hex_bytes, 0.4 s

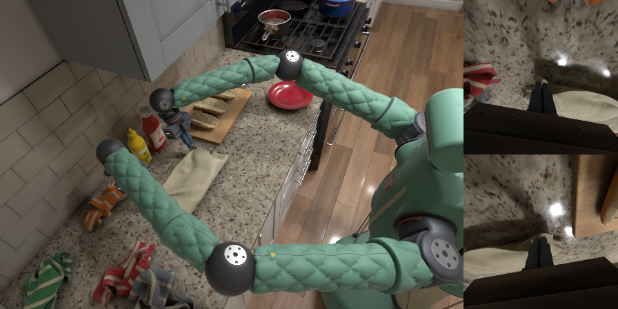R -233 855 781, 31 94 -16, 46 0 89, 2. L -355 855 552, 31 94 -16, 47 0 88, 2. Base. Camera 1366, -6 76 64, 100 8 0

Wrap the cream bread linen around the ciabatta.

8EB802A1E801727801FC08E87FFA1080B71B7FDFFF800800800
